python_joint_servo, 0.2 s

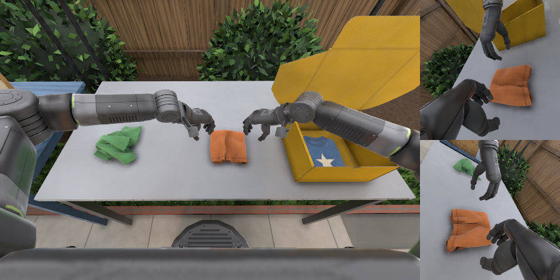R joints 62 55 -76 105 76 -48 -6, 457 -171 107, -2 1 -100, 60 80 0, 39, tips 15 20 125, 21 75 126, 4 74 125, -13 75 122, -28 77 110. L joints 82 34 -101 102 63 -41 26, 459 27 108, -1 0 -100, -60 80 0, 40, tips 15 -19 124, 21 -74 125, 4 -74 125, -13 -75 121, -28 -77 109. Torso joints 330. Base. Head 0 54. Camera 73 -1 630, 57 0 -82, 0 -100 0
right.servo_j([1.086, 0.956, -1.323, 1.834, 1.327, -0.844, -0.097])
right.gripper.move(0.039)
right.move_thumb(0.015, 0.020, 0.125)
right.move_index(0.021, 0.075, 0.126)
right.move_middle(0.004, 0.074, 0.125)
right.move_ring(-0.013, 0.075, 0.122)
right.move_little(-0.028, 0.077, 0.110)
left.servo_j([1.428, 0.593, -1.766, 1.788, 1.107, -0.721, 0.461])
left.gripper.move(0.040)
left.move_thumb(0.015, -0.019, 0.124)
left.move_index(0.021, -0.074, 0.125)
left.move_middle(0.004, -0.074, 0.125)
left.move_ring(-0.013, -0.075, 0.121)
left.move_little(-0.028, -0.077, 0.109)
torso.move(0.330)
base.move(0.000, 0.000, 0.000)
head.move(0.001, 0.949)

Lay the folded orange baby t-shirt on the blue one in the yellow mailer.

right.servo_j([1.086, 0.923, -1.318, 1.804, 1.280, -0.851, 0.005])
right.gripper.move(0.041)
right.move_thumb(0.015, 0.019, 0.125)
right.move_middle(0.004, 0.076, 0.125)
right.move_ring(-0.013, 0.076, 0.122)
right.move_little(-0.028, 0.078, 0.109)
left.servo_j([1.417, 0.548, -1.750, 1.719, 1.123, -0.735, 0.497])
left.gripper.move(0.042)
left.move_thumb(0.015, -0.018, 0.124)
left.move_index(0.021, -0.075, 0.125)
left.move_middle(0.004, -0.075, 0.125)
left.move_ring(-0.013, -0.076, 0.121)
left.move_little(-0.028, -0.078, 0.109)
head.move(0.002, 0.948)
